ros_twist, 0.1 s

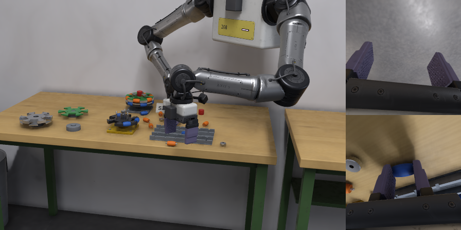R 187 -274 26, 0 0 -100, -49 87 0, 33. L 563 289 210, 0 0 -100, 0 100 0, 94. Base. Camera 1256 1223 645, -55 -78 -31, -82 57 2

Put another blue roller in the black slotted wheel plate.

right_twist: {linear: {x: 0.040, y: -0.023, z: 0.090}, angular: {x: 0.00, y: 0.00, z: -0.05}}
right_gripper: {position: 0.022}
left_twist: {linear: {x: 0.000, y: 0.000, z: 0.000}, angular: {x: 0.00, y: 0.00, z: 0.00}}
left_gripper: {position: 0.094}
cmd_vel: {linear: {x: 0.000, y: 0.000}, angular: {z: 0.00}}
